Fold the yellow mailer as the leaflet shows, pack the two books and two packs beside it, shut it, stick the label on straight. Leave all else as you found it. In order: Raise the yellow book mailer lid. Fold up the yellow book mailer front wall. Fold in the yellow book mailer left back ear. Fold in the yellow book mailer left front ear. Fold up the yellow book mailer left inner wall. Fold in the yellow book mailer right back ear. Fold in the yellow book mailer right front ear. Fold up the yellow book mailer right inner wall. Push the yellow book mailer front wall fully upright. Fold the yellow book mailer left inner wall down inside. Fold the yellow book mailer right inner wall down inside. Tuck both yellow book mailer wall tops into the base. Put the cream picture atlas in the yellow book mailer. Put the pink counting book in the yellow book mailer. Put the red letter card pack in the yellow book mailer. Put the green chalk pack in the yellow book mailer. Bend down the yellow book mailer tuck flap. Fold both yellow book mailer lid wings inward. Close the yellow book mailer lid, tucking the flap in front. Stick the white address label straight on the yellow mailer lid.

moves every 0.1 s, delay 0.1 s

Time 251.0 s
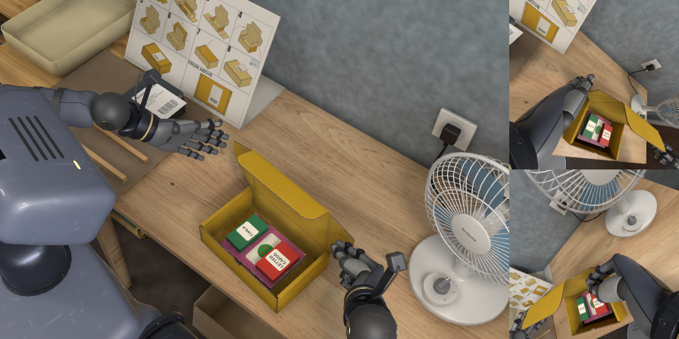C554 R537731374447531579576558529000t521545623i526558627m506556626r490541561l478541555e535722251 L480731426577531444469442425029t555396574i527357597m504347602r482355598l460377585e354698432

Rt536541466i501574471m498585480r493564556l490529547
Rt509544460i500550471m497568471r493605518l481574531
Rt495531470i496524481r495585487l480575503
Rt493513487i497507493m499512489l489548483 Li500500501
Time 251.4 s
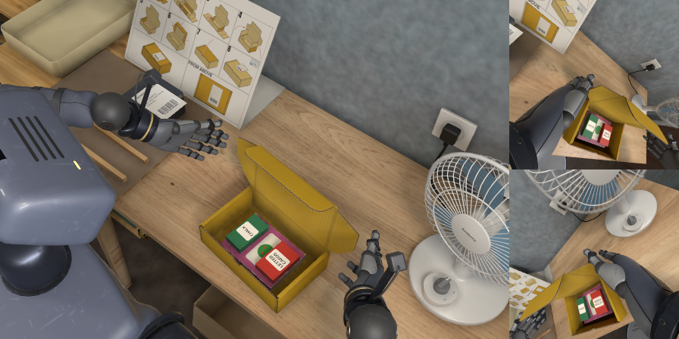C554 R537731374447531579576558529032t564595582i530638603m505647609r483624614l464592604e535722251 L480731426577531444469442425029t555396574i527357596m504347602r482355598l460377585e354698432

Rt494504498i497503496m499504496r500509491l500515490
R500500502i499503496l502506494 L501500501
R502500515499500501500i500502497 L515500504499500501500
R504500530498500502500 L531500508498500502500
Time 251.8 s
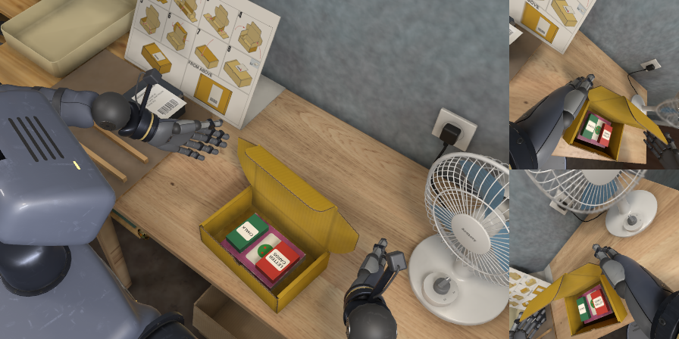C554 R537731375447531579576558529031t556603576i527643597m504653602r482644598l460621587e535722251 L480731426577531444469442425029t555396574i527357597m504347602r482355598l460377585e355698432

R506501539498500502500t499501499 L540501512498500502500i500500499e540516513
R505501539498500502500 L540501512498500502500
R499500531 L535499506
R493499521499501501500 L528499501499500501500
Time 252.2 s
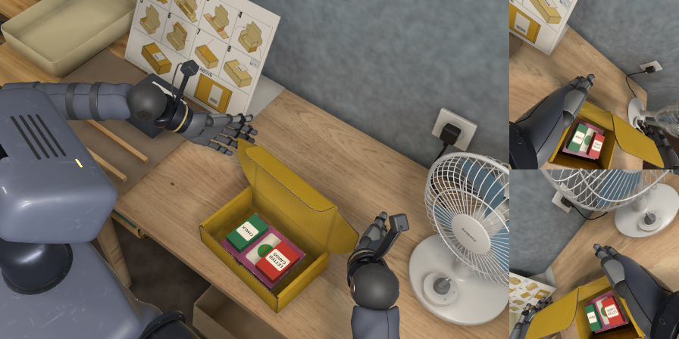C554 R539731391445531578574561527030t555604575i527644596m504653602r482644598l460623585e539729269 L497731431576531443470439427029t555396574i527357597m504347602r482355598l460377585e371705437

R491499512 L518499495
R491500506 L510500491
R492501503 L504501491i500500501
R491501501500501500500 L501501491500499500500l500499500
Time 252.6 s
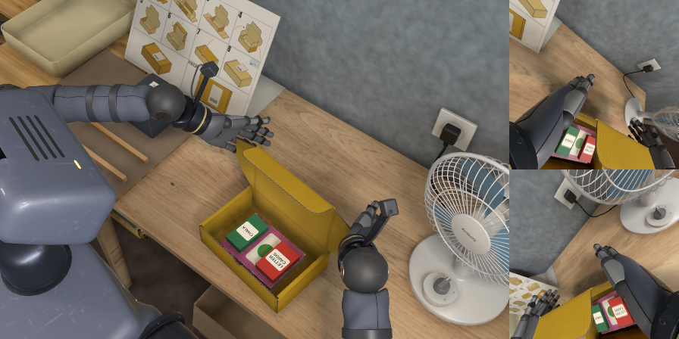C554 R536731396446532578574562526030t555604575i527644596m504653602r482644598l460623584e538732277 L504731428575532442471438427029t555396574i527357596m504347602r482355598l460377585e380709439

R490501501500503500500 L500501490500497500500
R488501501500506501500 L501501489500495500500
R486501500499509502500l500497504 L502500485498492500500
R483500501499509503500 L501499482497490501500
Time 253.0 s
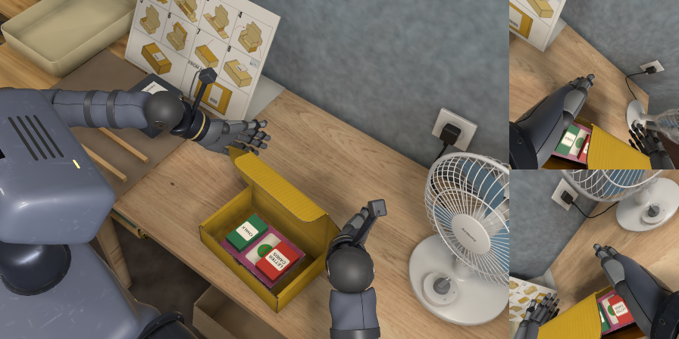C554 R533732395452534581576562519030t555604575i527644596m504653602r482644598l460626581e537734278 L504732426578534448477439424029t555396574i527357597m504347602r482355598l459374581e380710438

R482498502499507504500l500496505 L502498481496491502500l501503504
R482498503499505505500 L502499483496494502500i500500499l501503503
R483498505499504503500l500497504 L503498484497496501500l501503503e511505499
R484497507500504502500 L505497483498496501500l500501501e513505500
